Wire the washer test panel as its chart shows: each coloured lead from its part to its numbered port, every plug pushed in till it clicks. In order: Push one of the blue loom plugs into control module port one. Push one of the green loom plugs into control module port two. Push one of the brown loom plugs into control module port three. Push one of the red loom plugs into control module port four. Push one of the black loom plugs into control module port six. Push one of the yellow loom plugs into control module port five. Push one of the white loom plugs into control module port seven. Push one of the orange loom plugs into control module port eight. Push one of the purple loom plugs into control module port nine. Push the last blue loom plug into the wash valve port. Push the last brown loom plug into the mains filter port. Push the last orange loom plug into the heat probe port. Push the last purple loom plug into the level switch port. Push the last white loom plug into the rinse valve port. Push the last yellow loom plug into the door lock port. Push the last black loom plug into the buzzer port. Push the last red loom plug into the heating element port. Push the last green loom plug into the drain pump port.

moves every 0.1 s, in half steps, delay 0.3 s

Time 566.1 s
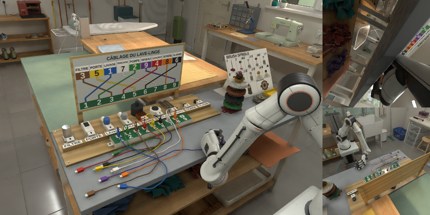C531 R589679482576518562438493578002t522550654i526582656m509564589r486561579l468559572e601570402

R490444516469498540500i504478487l501500500
R481454526467500543500t504524488i505477487m500501499r500501499
R468460536465500547500i505477486m500501498
R462464542464500551500
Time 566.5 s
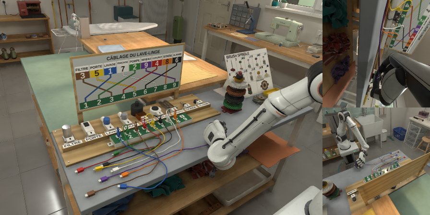C531 R588672483569542559438493578001t523550654i526581656m509563591r486560581l469559573e617558399

R461466543464500551500
R464468540467500549500
R465470539470500546500
R471476533474498539500
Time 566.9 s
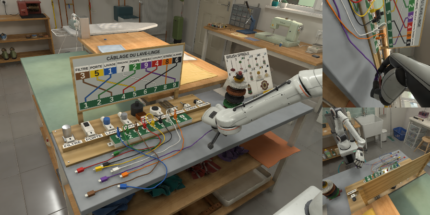C531 R580666490549576542441493581002t523550654i526581657m509564589r486561580l469559573e636549396

R476480527479498533500
R481482523482500527500
R482486519483500526500
R483488517485500524500
